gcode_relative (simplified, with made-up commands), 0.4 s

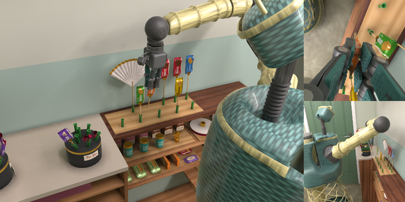R 548 -94 245, 6 -1 -100, 96 -28 6, 11. Camera -127 655 815, 56 -62 -54, -73 -68 4

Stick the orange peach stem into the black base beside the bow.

G91 G1 X-5.7 Y91.2 Z9.6 A4.3 B-4.6 C3.3 S8.4
